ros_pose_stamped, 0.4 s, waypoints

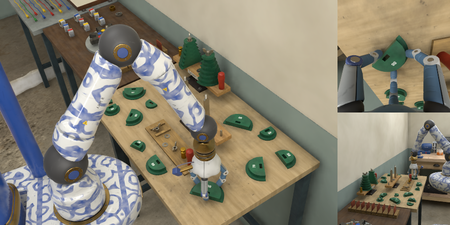R 430 12 20, 1 0 -100, 39 92 0, 58, tips 0 -37 147, 32 19 147, -32 19 147. Base. Camera 242 -750 1040, 10 74 -67, 97 -21 -10
pose: {position: {x: 0.4297, y: 0.0119, z: 0.0197}, orientation: {x: 0.200, y: 0.980, z: -0.001, w: 0.004}}
gripper: {position: 0.0582}
thumb: {thumb_x: 0.0000, thumb_y: -0.0369, thumb_z: 0.1471}
index: {index_x: 0.0323, index_y: 0.0186, index_z: 0.1472}
middle: {middle_x: -0.0322, middle_y: 0.0186, middle_z: 0.1472}
base: {forward: 0.0000, left: 0.0000, turn_left: 0.000}

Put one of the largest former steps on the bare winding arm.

pose: {position: {x: 0.4309, y: 0.0159, z: 0.0433}, orientation: {x: 0.197, y: 0.980, z: 0.000, w: 0.005}}
gripper: {position: 0.0399}
thumb: {thumb_x: 0.0000, thumb_y: -0.0154, thumb_z: 0.1396}
index: {index_x: 0.0066, index_y: 0.0032, index_z: 0.1358}
middle: {middle_x: -0.0066, middle_y: 0.0033, middle_z: 0.1358}
base: {forward: 0.0001, left: 0.0000, turn_left: 0.000}
